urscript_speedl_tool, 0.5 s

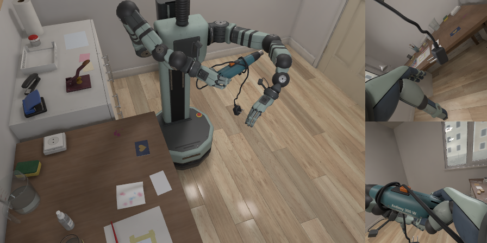R 168 634 794, 83 48 29, 39 -11 -92, 21, tips 11 16 102, 18 54 105, 7 47 103, -10 46 100. L 316 850 785, -11 98 -14, 71 18 68, 81, tips 13 11 103, 18 -89 104, 3 -90 105, -11 -90 102. Camera 1025, 0 74 67, 100 0 0

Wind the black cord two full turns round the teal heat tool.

speedl(in_tool([0.000, 0.000, 0.000, 0.00, 0.00, 0.00]), a=5) # right
rq_move(234) # right
set_thumb([0.000, 0.000, 0.000]) # right
set_index([0.000, 0.000, 0.000]) # right
set_middle([0.000, 0.000, 0.000]) # right
set_ring([0.000, 0.000, 0.000]) # right
speedl(in_tool([0.000, 0.000, 0.000, 0.00, 0.00, 0.00]), a=5) # left
rq_move(0) # left
set_thumb([0.000, 0.000, 0.000]) # left
set_index([0.000, 0.000, 0.000]) # left
set_middle([0.000, 0.000, 0.000]) # left
set_ring([0.000, 0.000, 0.000]) # left
